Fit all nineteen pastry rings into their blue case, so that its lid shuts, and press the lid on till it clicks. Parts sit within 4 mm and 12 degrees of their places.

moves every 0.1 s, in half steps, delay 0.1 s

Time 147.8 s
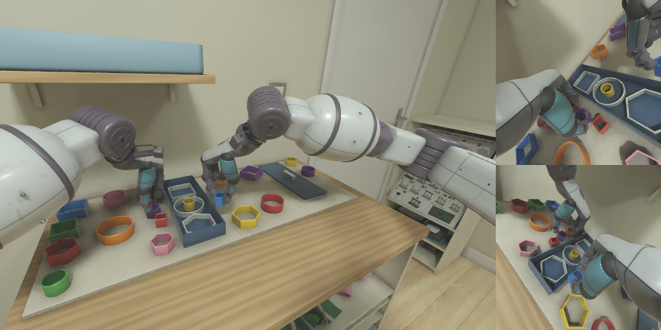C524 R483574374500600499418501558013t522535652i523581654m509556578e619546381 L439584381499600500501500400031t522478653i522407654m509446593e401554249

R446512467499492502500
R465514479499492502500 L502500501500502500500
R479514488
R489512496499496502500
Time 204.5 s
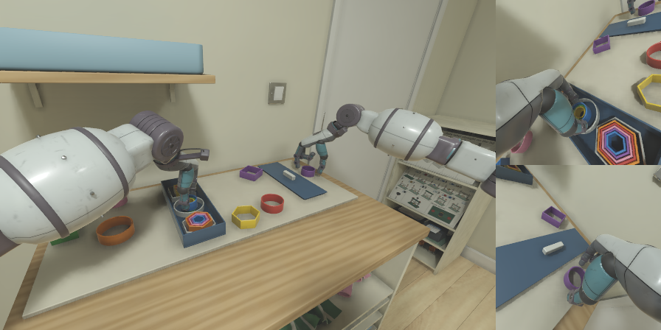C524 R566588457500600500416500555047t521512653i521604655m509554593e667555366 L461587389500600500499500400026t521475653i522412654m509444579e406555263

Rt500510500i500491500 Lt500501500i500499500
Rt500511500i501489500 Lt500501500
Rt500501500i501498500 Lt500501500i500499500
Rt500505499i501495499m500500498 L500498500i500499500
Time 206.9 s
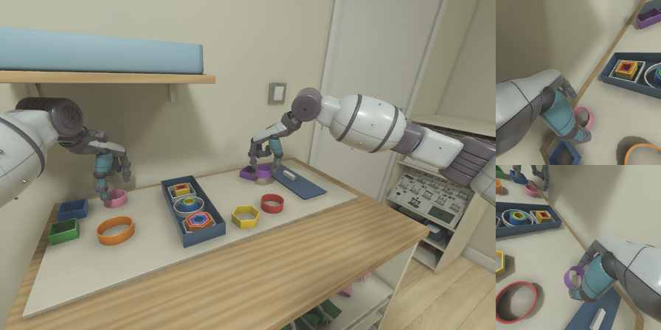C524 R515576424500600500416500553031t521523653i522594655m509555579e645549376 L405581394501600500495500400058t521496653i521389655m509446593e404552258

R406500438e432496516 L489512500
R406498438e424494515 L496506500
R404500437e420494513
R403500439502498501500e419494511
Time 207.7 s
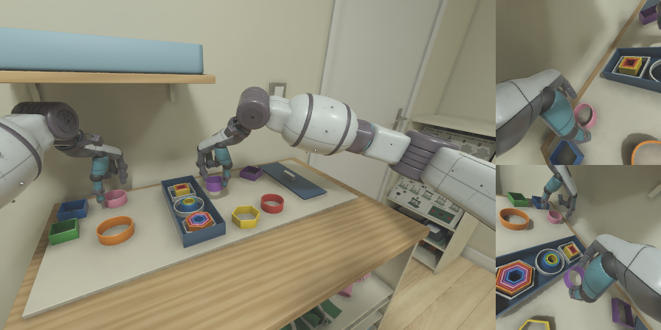C524 R476576399500600500415500552031t521523653i522594655m509555579e613547381 L403583395500600500495500400058t521496653i521389655m509446593e404552258

R430508453499498502500e435500497
R447508465
R467512479
R480512486
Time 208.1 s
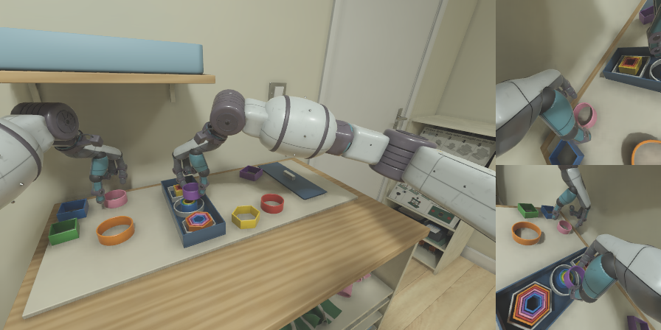C524 R462578390500600500414500552031t521523653i522594655m509555579e600546381 L403584395500600500495500400058t521496653i521389655m509446593e404553258

R490512492
R495508496502498501500 L500500500500502500500
hold
R500500500500500500500
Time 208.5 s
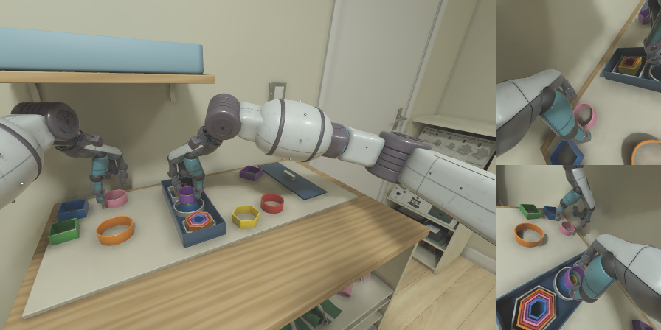C524 R460580388499600501414499551031t521523653i522594655m509555579e597548380 L403583395500600500494500400058t521496653i521389655m509446593e404553259

hold
hold
R502502501 L500504500t500498500i500501500
R502504501499500497500 L500510500500498500500t500495500i500505500
R502510501 L500512500
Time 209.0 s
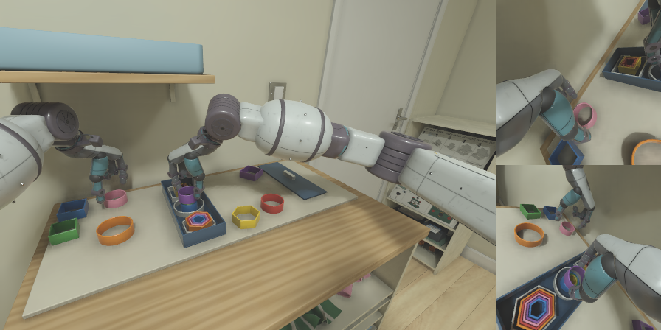C524 R461580389500600500414499551031t521523653i522594655m509555579e597548380 L403584395500600500494500400057t521495653i521389655m509446593e404553259

R500516500 L498512499t500499500i500501500
R502524501 L498516499t500495500i500504500m500500499
R500524500 L500520500t500499500i500501500m500500501
R500522500 L502520501t500498500i500502500m499500500
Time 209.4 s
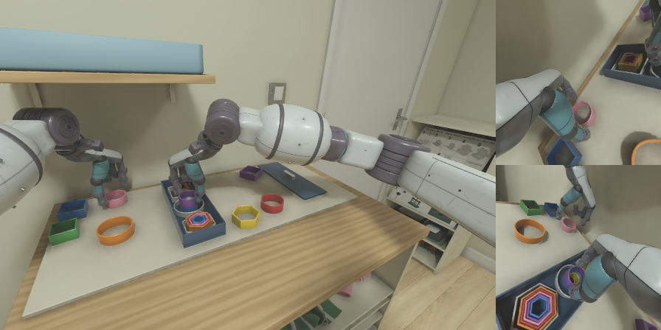C524 R461584389501600500414501551031t521523653i522594655m509555579e597549380 L403587395500600500495500400050t522490653i521394655m509446592e404554258

R500518500 L500514500t500501500i500499500
L500506500
hold
hold
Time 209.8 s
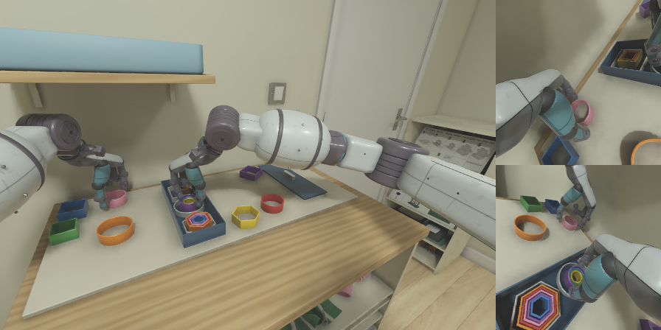C524 R461586389501600500414501551031t521523653i522594655m509555579e597551380 L403589395500600500495500400050t522490653i521394655m508446593e404556258

Rt502510499i501489498 L500500500
Rt501508499i500491499 Lt500498500i500501500
R500502500t500503500i500497500 L500502500t500495500i500505500
Rt499500500i500501500 L500502500t500491500i500508500
Lt500490500i500511500
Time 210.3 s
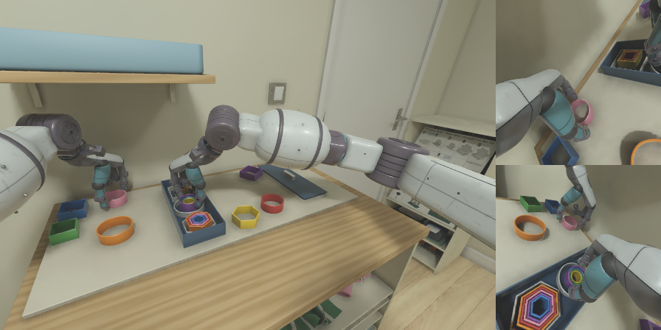C524 R461586389501600500414501551031t522523653i521594655m509555579e597551380 L403589395500600500495500400048t522489653i521395655m508446593e404556258

Rt500499500i501501500 Lt500498500i500502500
Ri500501500 Lt500495500i501505500m501500498
Rt500497500i500503500 L500498500t500491499i501508499m501500496
R500492500t500493500i500507500m500499504 L500490500t500490499i501510499
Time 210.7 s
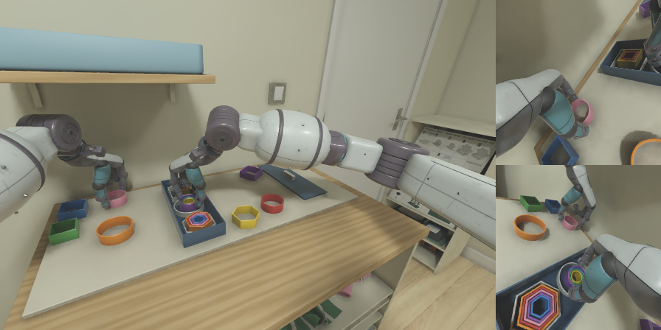C524 R461587389501600500414501551034t521521653i522596655m509555579e597551380 L403590395500600500495500400039t522483653i521401655m508446592e404556258

R500482500t500490500i500509500m500499508e502484501 L500480500t500489499i501511499m500500496
R501470498t500489500i500510500m500498509 L503466499t500489499m500500496
R505466498t500489500i499510500m500500508 L509458499m500500496
R515470495500496500500t500489500i499510500m500500506 L520458499m500500496
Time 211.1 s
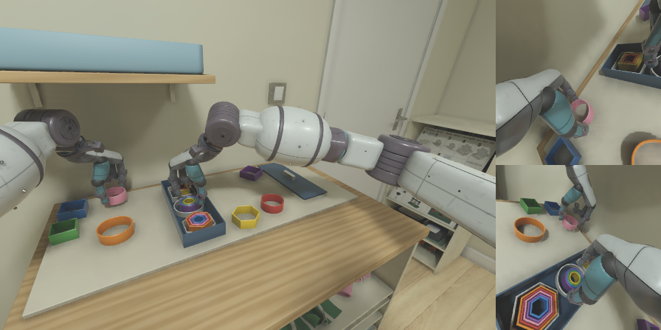C524 R461584389501600500414500551044t521514653i522603655m509554584e597549380 L403587395500600500495500400037t522481653i522402655m509446588e404554258

R528480493500494500500m500501504 L533466497t501489499m500500496
R547492489500492500500 L553478496499498502500
R561498484499492502500 L569486493m500500496e497492490
R573500482499492502500m500500501 L584494493e497492490
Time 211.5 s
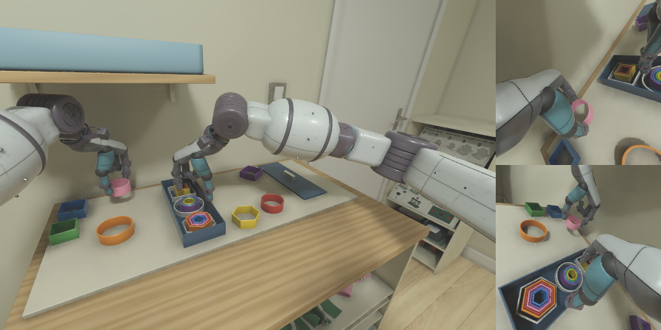C524 R465579387500600500413500549061t521502653i521614655m509554592e603548381 L408579394500600500495500400037t522481653i522402655m509446583e404552258

R580500480498492499500 L591496491e498496493
R582500479498492499500 L593502490m500498499
R580500478498492499500 L591502489501498498500
R580502480498494499500e580500491 L593502492
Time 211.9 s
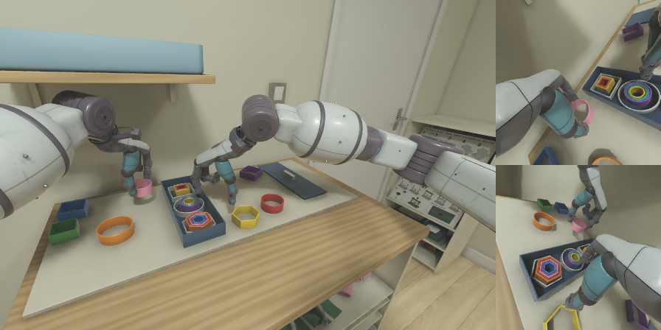C524 R482579383499600501410499543063t521501653i521614655m509554593e619549381 L428578392499600500496500400037t522481653i522402655m509445579e404551258

R578506480498494499500e579498489 L593500492e505494515
R568508483498492499500 L593500490498500499500e506492517
R554512486499492497500 L589500490e508494520
R535514492499494497500 L575502494500498500500
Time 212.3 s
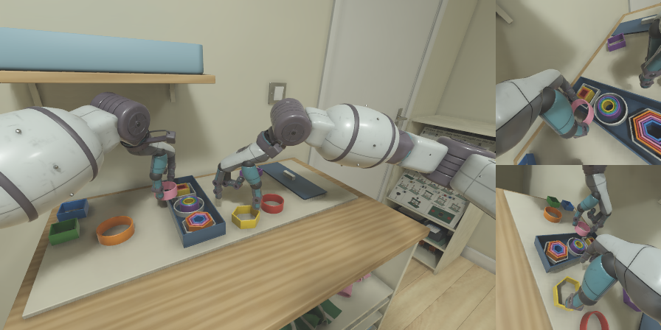C524 R498580379499600501408499538063t521501653i521614655m509554593e635550378 L447578390499600500497500400038t522481653i522402655m509444579e405551260

R521516495498494499500 L557506495
R510512497 L538508495
R504508500 L525508496
L511504498
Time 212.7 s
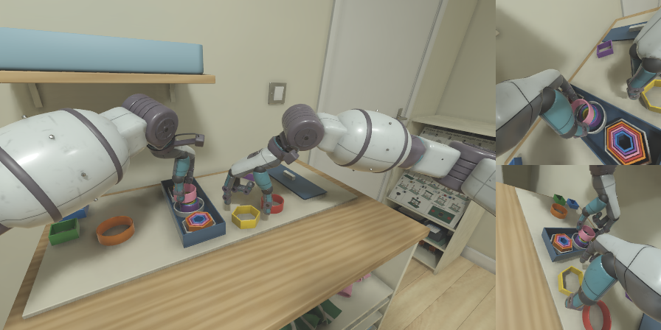C524 R503583377499600500406499535063t521501653i521614655m509554593e641552377 L460579388499600500498500400038t522481653i522402655m509444579e406551263

L504502500
hold
hold
R500504500t500503500i500499500 L502502501
R499506502t500505500i500497500 L502504501499500497500
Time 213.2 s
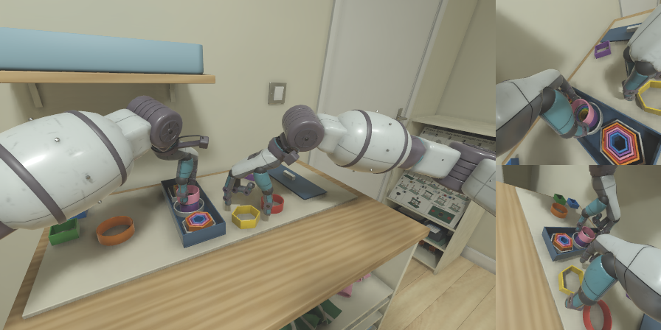C524 R503583377499600500406500535063t521501653i521614655m509554593e641552377 L461580388499600500498500400038t522481653i522402655m509444579e406551264

R499508502 L504506500
R499508504501498498500i500497500 L504506500
R499508502i500497500 L503510499
R499508502t500503500i500498500m500500499 L500516500
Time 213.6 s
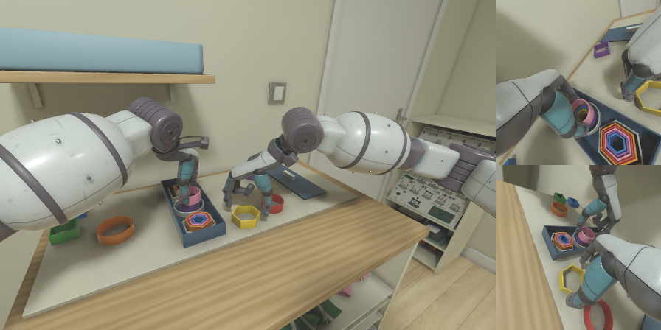C524 R503585378500600500406500534057t521506653i521612655m509554593e641553377 L462581388500600500498500400038t522481653i522402655m509444579e407552264

R500512500t500501500i500501500m499500500 L498522499
R500518500i500501500m500500501 L500524500
R500518500t500504500i500496500m500500499 L500522500
R500514500t500499500i500501500m501500500 L500516500
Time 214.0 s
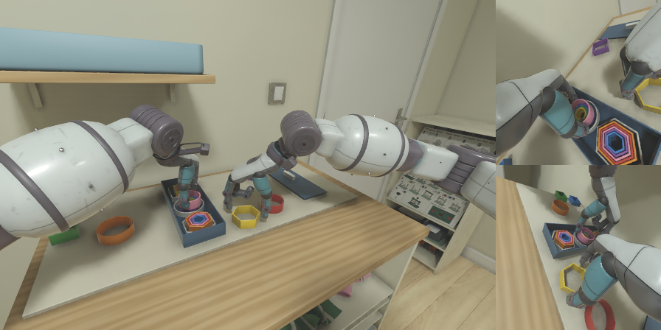C524 R503587378500600500406500534055t521507653i521611655m508554593e641554377 L462584388500600500498500400038t522481653i522402655m509444579e407554263

Rt500501500i500501500 L498508499
Rt500498500i500501500m500500501
hold
hold
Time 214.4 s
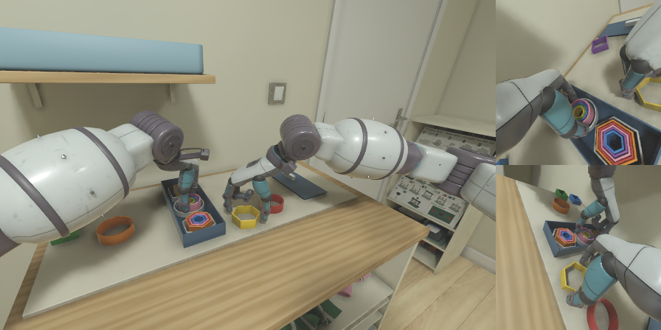C524 R503589378500600500406500534054t521508653i521610655m509554593e641555377 L462587388500600500498500400038t522481653i522402655m509444579e406555263

R500502500t500503500 L500502500t500494500i500505500
R500504500t500507500i500496500 Lt499500500i500501500
Rt500510500i500493500 L500502500t500501500i500499500
Rt500504500i500490500 Lt500501500
Rt500503500i500491500 Lt500501500i500499500
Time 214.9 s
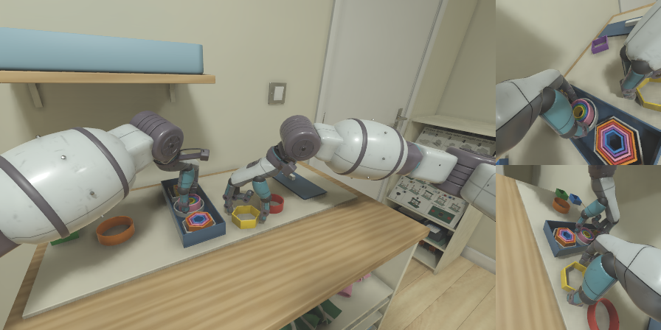C524 R503589378500600500406500534047t522513653i521606655m509554593e641555377 L462588388500600500498500400040t521483653i521401655m509444579e406555263

Rt500499500i500501500 L500498500i500499500
Rt500505500i501500500m500500499 L500490500t500505500i500495500m500500501e500488500
R500498500t500509499i501496499m500499496 L500478500t500507500i500494500m500501506
R500488500t500510499i501491499 L500466500t500506500m500500507
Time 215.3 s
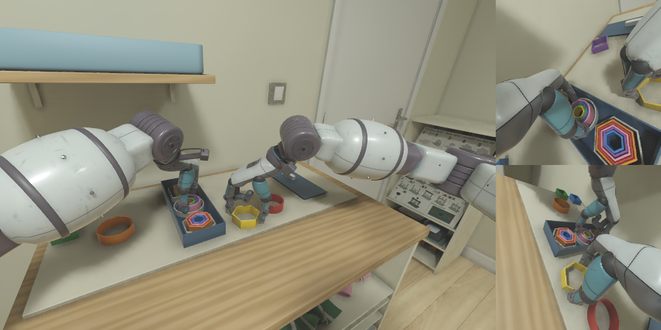C524 R503590378500600500406500534044t522514653i521603655m509554593e641555377 L462587388501600500498500400042t522484654i521399655m509444579e406554263

R500478500i501490499m500500496 L496462499500498500500m500500507
R496462499t501510499i501488499m500500496 L486466493500492500500m500500507
R492454497500502500500t501511499m500500496 L469478484500486500500m500501506
R479454492500506500500m500500496 L451490478500482500500m500501505
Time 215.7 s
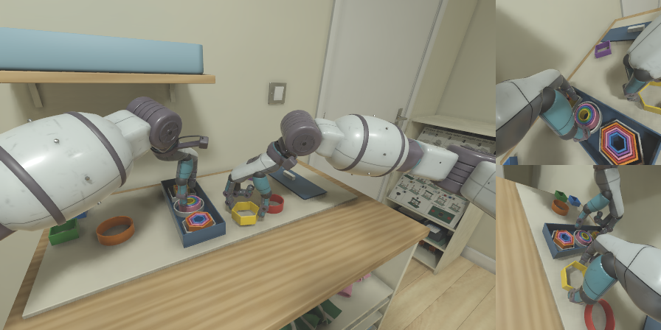C524 R503585378500600500406500534041t521516653i522602654m509554588e640553377 L461580388500600500500500400050t521490654i521395655m509444587e406551263

R464462489500508500500i501489500m500500496e460472511 L432498471500480500500e481492453
R443476481500510500500 L416502463500480500500e477492440
R427484477500512500500m500500496 L405500456500480500500e476496432
R413496470500512500500 L401500455500480500500e479500435
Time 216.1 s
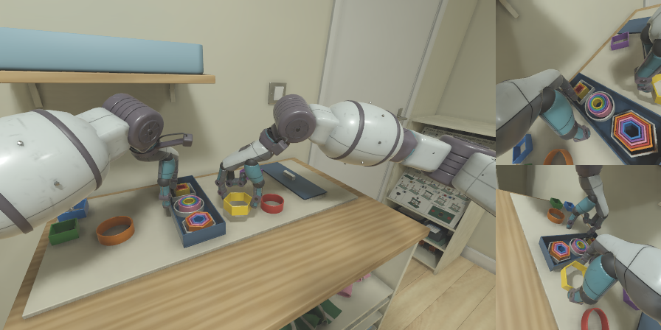C524 R496577376500600500408500539041t522516653i521602655m509554583e632548379 L448579382501600500514500401050t521490654i521395655m509445592e403550254

R409500469502510501500 L401500455499480502500e482498438
R421508473502510501500m500501498 L401500455499480502500e485498441
R439508480502512501500 L401498455499480502500e487498442
R460510487500510500500 L401500455500480500500e489498443
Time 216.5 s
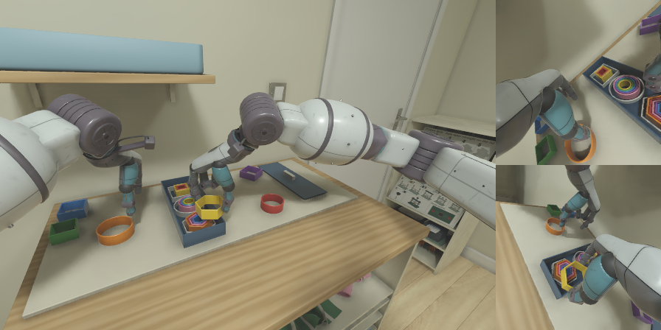C524 R481577370500600500411500545041t522516653i521602655m509554580e613547381 L430579374500600500526500403050t521490654i521395655m509445592e399550240

R476510491500506500500 L403500456500480500500e490498441
R489508496502504501500 L405502457499478502500e492498446
R496506499 L413506459499478502500e495500456
L429508467499480502500e496500464
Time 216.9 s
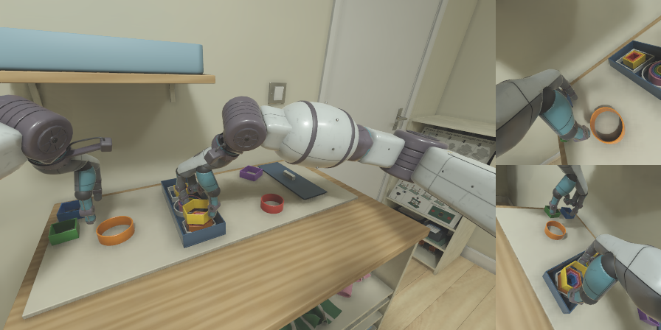C524 R473579368501600500414501551041t522516653i521602655m509555579e606547381 L407579363501600500542500409050t521490654i521395655m509445592e397549229

R500500500499500502500 L443514475499482502500
L461518484499484502500
L476516489500488500500
L491514495500494500500
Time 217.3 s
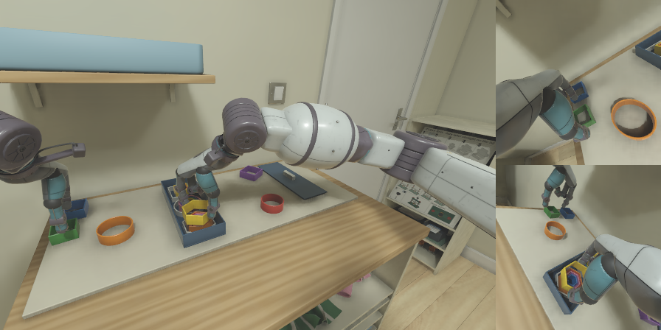C524 R472580368500600500414500551041t522516653i521602655m509555579e606547381 L395581358500600500552500415050t521490654i521395655m509445592e396550223

L496510499
L500504500499498502500
hold
hold
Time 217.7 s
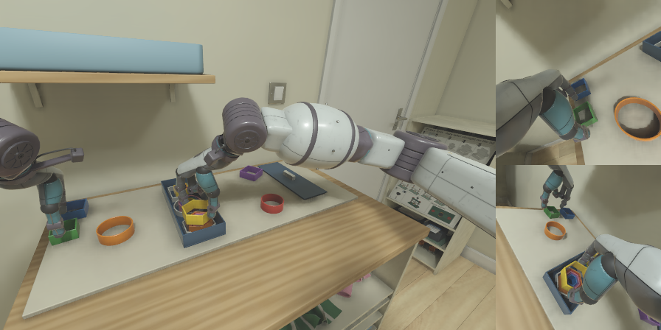C524 R472579368500600500414500551041t522516653i521602655m509555579e606547381 L393584357500600500556500417050t521490654i521395655m509445592e396551222

L500500500
R500502500 Lt500499500i500501500
R499506502501502498500 L499506502t500496500i500505500
R500512504 L499510502501502498500
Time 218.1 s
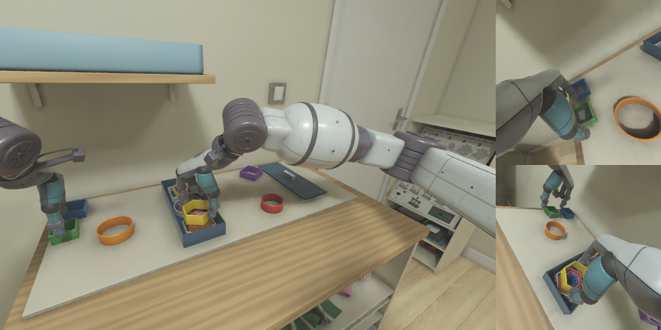C524 R472580368500600500414500551041t522516653i521602655m509555579e606547381 L393584357500600500556500417049t521490654i521395655m509445592e396551222

R499514504500502500500 L497512501t500496500
R499514502 L497512501500502500500t500499500
R501514498500500500500 L499516502t500495500i500505500m500500499
R501516498 L501520503t500499500i500501500m500500501
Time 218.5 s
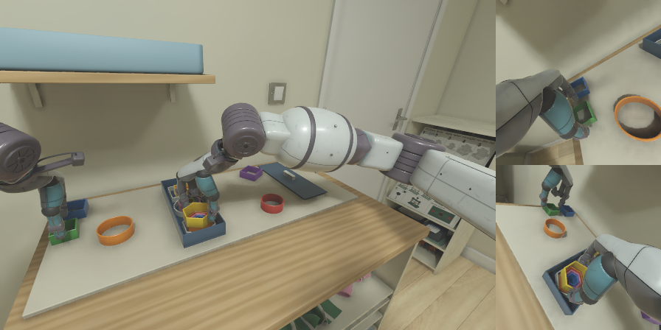C524 R472582368500600500415500552041t522516653i521602655m509555579e606548381 L393586357500600500556500417044t522486654i521399655m509445592e396551222

R501514498500498500500 L500520500t500497500i500503500m500501500
R500510500 L500514500t500501500i500498500m500500501
R502506501500498500500 L500506500
hold
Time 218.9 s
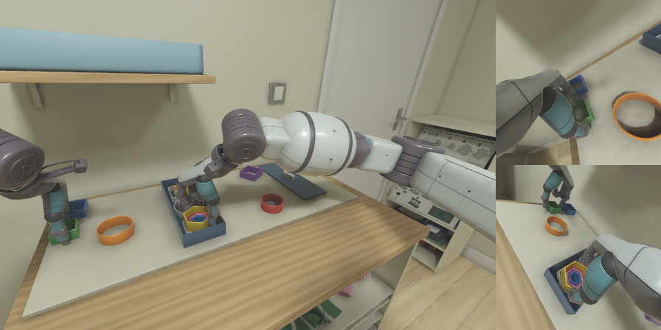C524 R472585368500600500414500551041t522516653i521602655m509555579e607550381 L393590358500600500555500417040t522484654i521401655m509446593e396553222

L500500500
hold
Rt500508500i500491500m500501500 Lt500498500i500502500
Rt500503500i500497500m500501500 Lt500495500i500505500
R500502500t500499500i500501500m500499500 L500502500t500491500i501509500
Rm500499500 Lt500489500i500505500
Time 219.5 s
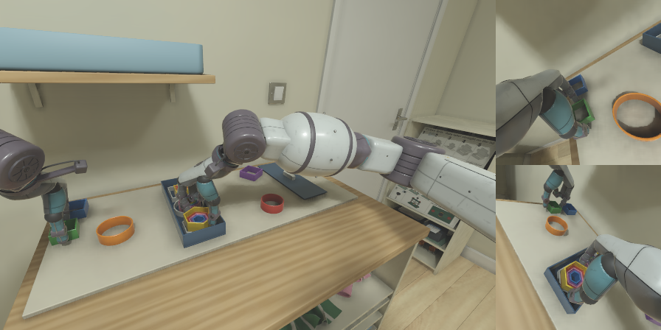C524 R473585368500600500414500551042t522516653i521602655m509556579e607550381 L393590358500600500555500417039t522483654i521402655m509445593e396553222

Rt500499500i500501500 Lt500496500i501505500
Rt500499500i500501500 Lt500501500i500502500
Rt500497500i500503500 L500498500t500498499i500507499m500500498
R500492500t500493500i500505500m500500504 L500490500t501493498i501509498m500501496
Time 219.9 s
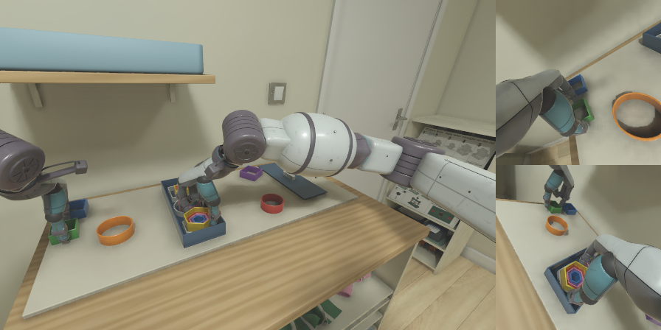C524 R473586368500600500414500551044t522514653i521604655m509555579e607551381 L393590358500600500555500417030t521477654i522407655m509445593e396553222

R500484500t500492500m500500507 L500480500t501489498i501510498
R501474498t500491500i500502500m500500507 L504466501m500500496
R504470500m500500508e502478501 L507458505t500489499i501510499m500500496e502482507
R514474507i500499500m500500507 L516458514500502500500m500500496e501480520
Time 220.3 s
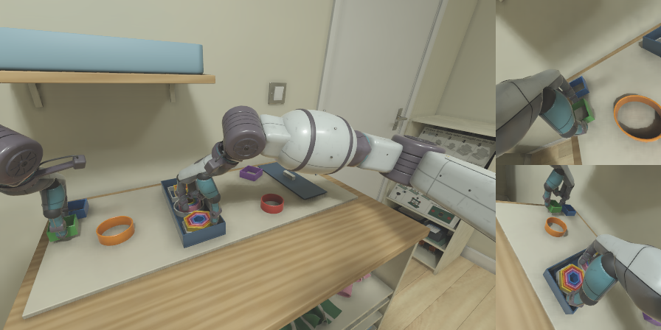C524 R473584368500600500414500551051t521510653i521608655m509554584e607549381 L393587358500600500555500417029t522477653i522410654m509446589e396552222

R528482517500502500500t500501500 L526464522m500500496
R544494525t500503500m500500503 L542478537500502500500
R558498532500502500500 L556488550500502500500m500500496
R573502540e578504497 L570496564500504500500e511496568
